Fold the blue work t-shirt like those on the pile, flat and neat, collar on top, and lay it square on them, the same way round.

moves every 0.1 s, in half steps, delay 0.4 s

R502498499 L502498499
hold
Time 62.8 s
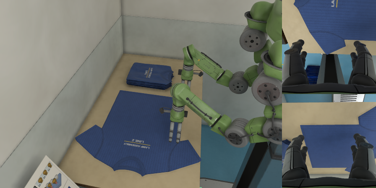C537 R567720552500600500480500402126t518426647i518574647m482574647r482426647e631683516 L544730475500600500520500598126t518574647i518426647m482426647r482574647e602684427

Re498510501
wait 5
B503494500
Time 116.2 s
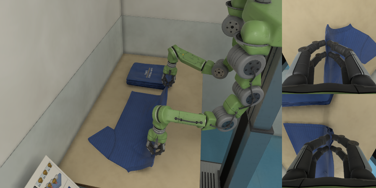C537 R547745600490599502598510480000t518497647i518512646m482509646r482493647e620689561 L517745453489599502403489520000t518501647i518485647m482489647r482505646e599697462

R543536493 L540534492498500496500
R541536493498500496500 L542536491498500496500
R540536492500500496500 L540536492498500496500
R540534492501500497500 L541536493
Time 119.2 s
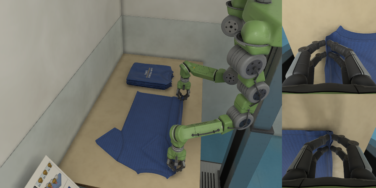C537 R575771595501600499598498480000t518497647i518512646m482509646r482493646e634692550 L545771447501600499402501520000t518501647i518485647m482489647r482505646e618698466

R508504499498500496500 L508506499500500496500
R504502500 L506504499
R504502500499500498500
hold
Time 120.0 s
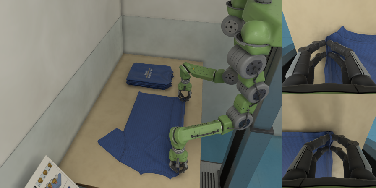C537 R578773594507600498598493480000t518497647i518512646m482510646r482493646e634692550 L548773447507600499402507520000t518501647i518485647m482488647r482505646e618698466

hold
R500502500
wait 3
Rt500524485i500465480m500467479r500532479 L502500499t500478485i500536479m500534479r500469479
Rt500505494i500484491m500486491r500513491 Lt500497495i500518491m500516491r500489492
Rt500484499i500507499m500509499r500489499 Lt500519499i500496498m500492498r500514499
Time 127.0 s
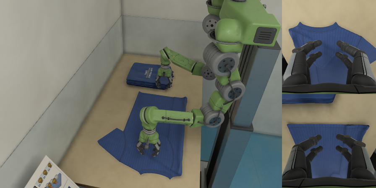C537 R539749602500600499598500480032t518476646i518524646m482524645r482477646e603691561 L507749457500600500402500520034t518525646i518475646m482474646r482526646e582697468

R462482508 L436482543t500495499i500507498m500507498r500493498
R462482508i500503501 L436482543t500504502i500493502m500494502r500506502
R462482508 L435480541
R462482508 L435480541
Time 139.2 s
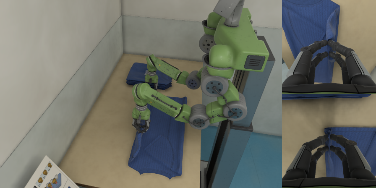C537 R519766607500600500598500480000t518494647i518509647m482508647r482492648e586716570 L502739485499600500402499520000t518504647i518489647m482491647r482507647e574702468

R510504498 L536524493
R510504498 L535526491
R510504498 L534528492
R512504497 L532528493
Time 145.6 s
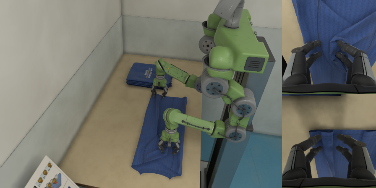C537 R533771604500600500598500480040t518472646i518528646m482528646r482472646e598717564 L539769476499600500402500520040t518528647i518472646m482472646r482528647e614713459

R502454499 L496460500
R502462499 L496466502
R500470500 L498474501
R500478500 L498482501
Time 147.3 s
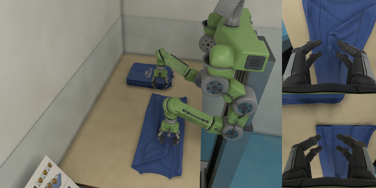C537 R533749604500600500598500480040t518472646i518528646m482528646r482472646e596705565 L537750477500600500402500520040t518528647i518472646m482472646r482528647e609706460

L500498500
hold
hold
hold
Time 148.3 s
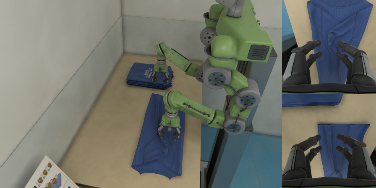C537 R533742604500600500598500480040t518472646i518528646m482528646r482472646e596698565 L537742477500600500402500520040t518528647i518472646m482472646r482528647e609700460

R494544496496500486500 L483542507497500484500
R492544497496500486500 L482542508497500484500
R494544496497498488500 L483542507497500484500
R494544496499498487500 L485540506497500484500
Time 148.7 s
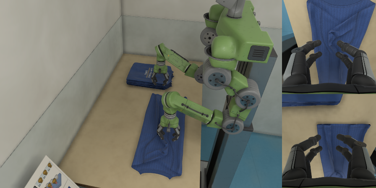C537 R533746604504600499598496480040t518472646i518528646m482528646r482472646e594701566 L536746477505600499402505520040t518528647i518472646m482472646r482528647e604701461

R496544495499500487500 L485540506498500486500
R496544495497500488500 L483540507498500486500
R494544496497500488500 L485542506497500484500e455502511
R497540499499500492500 L491538504498500490500
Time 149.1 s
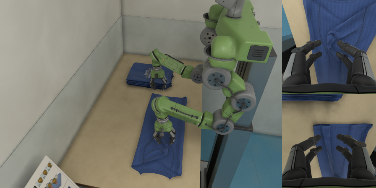C537 R532756603515599497597485481040t518472646i518528646m482528646r482472646e589703569 L532756479518598496404518520040t518528647i518472646m482472646r482528647e594704463

R502534499 L502530499
R507526497500500500500 L512522497500500500500
R512516497 L516516497
R514510496 L518510497
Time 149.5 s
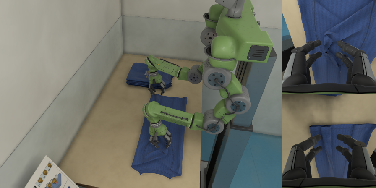C537 R531765602524597495595476481040t518472646i518528646m482528646r482472646e585705571 L529764480529596495406529519040t518528647i518472646m482472646r482528647e586705465

R516506497 L520504496
R518502497 L524502494
R520500496 L526500495
R524498494 L528500495
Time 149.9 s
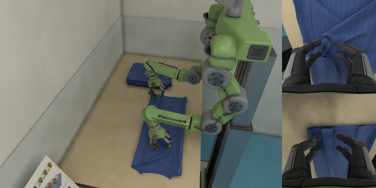C537 R531771602525597495595474481040t518472646i518528646m482528646r482472646e584707571 L530770480531595494407531519040t518528647i518472646m482472646r482528647e586707465

R524498496 L528498495
R523498497 L528500495
R520500496 L525500493
R517500495 L524500494
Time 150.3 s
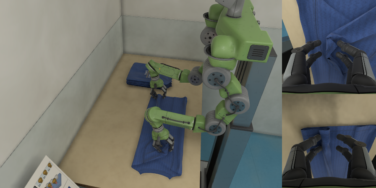C537 R535772601525597495595474481040t518472646i518528646m482528646r482472646e588707569 L535770479530595494407531519040t518528647i518472646m482472646r482528647e591706464

R518500497 L524498496
R518500497 L526498495
R520500496 L526500495
R522498495 L526500495
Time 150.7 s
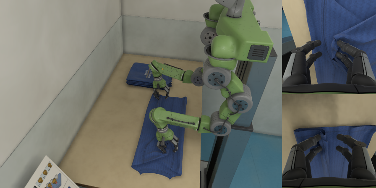C537 R539772600525597495595475481040t518472646i518528646m482528646r482472646e592707567 L541770478530595494407531519040t518528647i518472646m482472646r482528647e596706463

R523498497 L525500493
R524500496 L527498493
R528500495 L528496495
R524496494 L524496496
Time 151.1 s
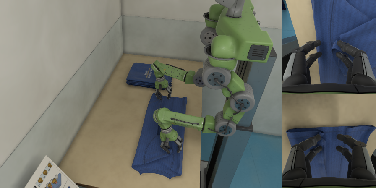C537 R544772599525597495595475481040t518472647i518528646m482528646r482472646e596707565 L547770477530595494407531519040t518528647i518472646m482472646r482528647e603704461

R514496496 L514494496
R506492499 L506490498
R502486499 L500486500
R500480500 L500480500
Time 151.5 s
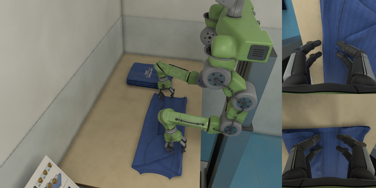C537 R549772598525597495595475481040t518472647i518528646m482528646r482472646e599707563 L552770476530595494407531519040t518528647i518472646m482472646r482528647e607703460

R500474500 L500476500
R502470499 L500474500
R500466500 L500470500
R500474500 L500476500
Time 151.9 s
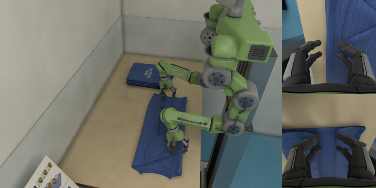C537 R551769598525597495595475481040t518472647i518528646m482528646r482472646e601706562 L554767475530595494407531519040t518528647i518472646m482472646r482528647e609701459

R500488500
hold
L500500500
Rt500499500i500501500m500501500r500499500 Lt500501500i500499500m500499500r500501500
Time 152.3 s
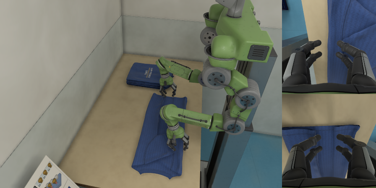C537 R551764598525597495595475481040t518472647i518528646m482528646r482472646e601703562 L554762475530595494407531519040t518528647i518472646m482472646r482528647e609699459

R500498500t500498500i500502500m500502500r500498500 L499498503501504502500t500502500i500498500m500498500r500502500
R496496502499498503500 L497496508501508502500
R494494501500496504500 L494492516503514503500r500501500
R490492502500494504500 L492490521504520505500
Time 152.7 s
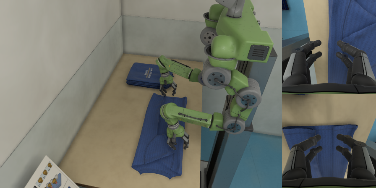C537 R551762598525597495595475481040t518472647i518528646m482528646r482472646e601703562 L554761475530595494407531519041t518528647i518472646m482472646r482528647e609699459

R489488505501492506500 L488488527505526507500
R485486506501490508500 L486486532508530508500
R485486504501490508500 L484484535508532508500
R485486504499490509500 L487484536508532508500
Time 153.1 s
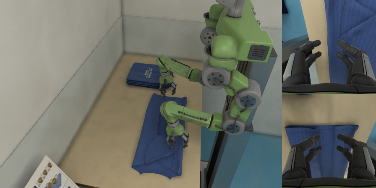C537 R549761598523597495596477484044t518470647i518530646m482530646r482470646e601703562 L552759478527596493409528529044t518530647i518470646m482470646r482530647e607699457

R485486504499490509500 L487486536508532508500
R485488504501490508500 L487486536508532508500
R485488504501490508500 L488486538508532508500
R486488504499490509500 L490488537508532508500
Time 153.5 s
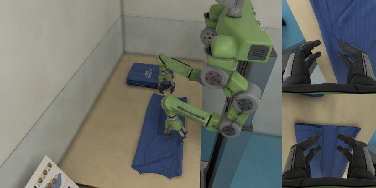C537 R546758600517599497598483491044t518470647i518530646m482530646r482470646e601702562 L549756486520598492417521551044t518530647i518470646m482470646r482530647e603699453

R486490504499490509500 L491490534508532508500
R488492503501490508500 L492490536508534508500
R488492503501490508500 L492490538508534508500
R488492503499490509500 L493492535508532509500
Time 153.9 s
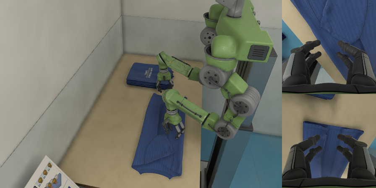C537 R542756601511599499599489498044t518470647i518530646m482530646r482470646e601702562 L546753494512599493431513571044t518530647i518470646m482470646r482530647e598700451

R488494503499492509500 L495494535508532509500
R490496502501490508500 L498496536508532508500
R490498502501490506500 L500498537505532507500
R490498502500492504500 L500498537503534503500
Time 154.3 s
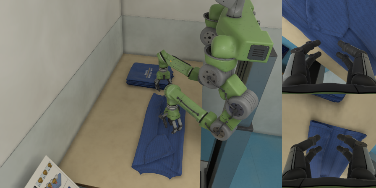C537 R539754601505600500600495505044t518470647i518530646m482530646r482470646e601703562 L544752502506600496449507586044t518530647i518470646m482470646r482530647e595701451

R490500502499492503500 L499498538503534501500
R490500502500492500500 L500500537502534499500
R489500500500492500500 L501500539500534500500
R489498500500492500500 L500500537500534500500
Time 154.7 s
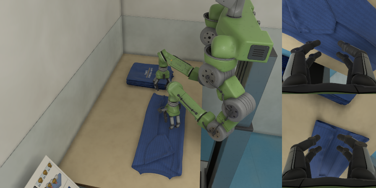C537 R537754602500600500599500512044t518470647i518530646m482530646r482470646e601703562 L544751510500600499471501596044t518530647i518470646m482470646r482530647e592702451

R489498500500492500500 L500498537503534501500
R489498500501492502500 L503498538503534501500
R491498499501492502500 L503500538500534500500
R491500499500492500500 L503500538500534500500
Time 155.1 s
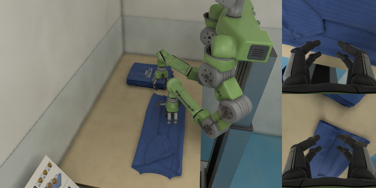C537 R534754602500600500598500518044t518470647i518530646m482530646r482470646e599703563 L543751518500600499497501600044t518530647i518470646m482470646r482530647e586702455

R491500499500492500500 L503500538500536500500
R491498499500492500500 L503500538502534499500
R491498499500492500500 L504500540502534499500
R492498497500492500500 L504500540500534500500
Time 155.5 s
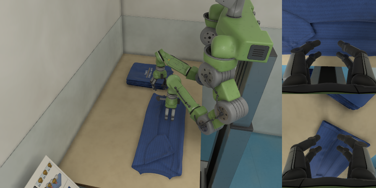C537 R532753603499600500597501524044t518470647i518530646m482530646r482470646e598703564 L544751527500600500523500597044t518530647i518470646m482470646r482530647e582702460

R492500497500492500500 L504500540501534502500
R492500497500492500500 L504502540503534501500
R492498497501492502500 L506502539502534499500
R492498497501492502500 L508502538500534500500
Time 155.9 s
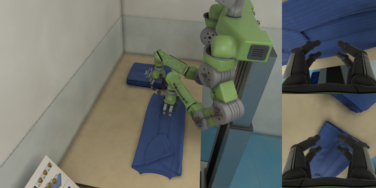C537 R529754603500600500595500531044t518470647i518530646m482530646r482470646e595703565 L545751537500600500551500586044t518530647i518470646m482470646r482530647e577702468

R495498498500492500500 L508502538500536500500
R495498498500492500500 L506504539502534499500
R494498496500492500500 L507504536502530499500
R496500495500494500500 L507502532500526500500
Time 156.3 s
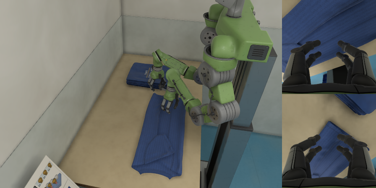C537 R527754602499600500593501536044t518470647i518530646m482530646r482470646e594703566 L545752544500600500569500572044t518530647i518470646m482470646r482530647e575701473

R498500496500494500500 L507502525501522502500
R500498496 L505500517503516501500
L504500509502510499500
R501498497
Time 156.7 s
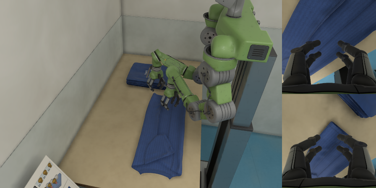C537 R526753602500600500591500542044t518470647i518530646m482530646r482470646e593703566 L547753553500600500585500553044t518530647i518470646m482470646r482530647e573700481

hold
hold
hold
hold
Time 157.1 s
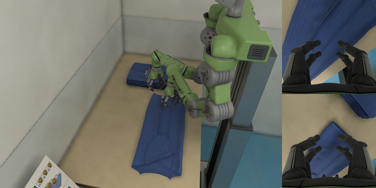C537 R525753602500600500590500544044t518470647i518530646m482530646r482470646e593702566 L547753557500600500590500543044t518530647i518470646m482470646r482530647e572700484

R501498497 L501498497
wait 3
B499498503
B495493510
R504498498 B490486520
B485478531
B481471540
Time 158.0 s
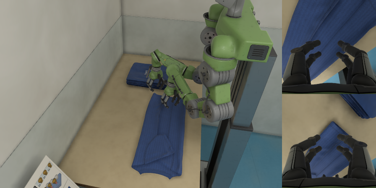C537 R525753601500600500590500544044t518470647i518530646m482530646r482470646e593703567 L547753557500600500590500544044t518530647i518470646m482470646r482530647e573700484

B477465548
L503500503 B474459556
B472454564
B469450570
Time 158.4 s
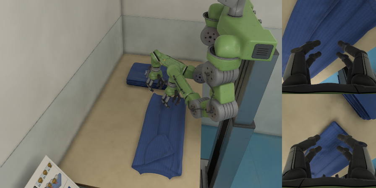C537 R525753601500600500587500549044t518470647i518530646m482530646r482470646e595702570 L549753557500600501587500549044t518530647i518470646m482470646r482530647e579700487

B467447573
B466445576
B466444578
B465443580
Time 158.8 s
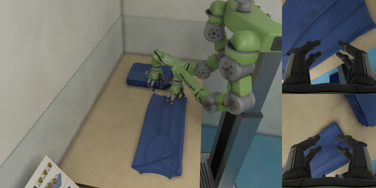C537 R525753601500600500578500563044t518470647i518530646m482530646r482470646e599702583 L557753562500600500578500563044t518530647i518470646m482470646r482530647e597700498

B465443579
B466444576
B468447572
B470451568
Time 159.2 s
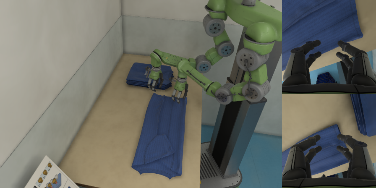C537 R525753602500600500562500579044t518470647i518530646m482530646r482470646e601702600 L565753571500600500562500579044t518530647i518470646m482470646r482530647e619700517

R498500496 B472456562
B475461554
B479467546
B483473538
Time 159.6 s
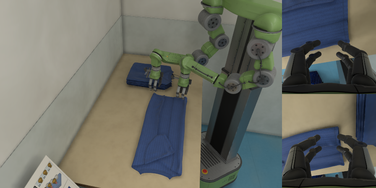C537 R525753603500600500539500592044t518470647i518530646m482530646r482470646e598702622 L571753583500600500539500592044t518530647i518470646m482470646r482530647e638700548

B487480529
B491487519
B495495509
hold
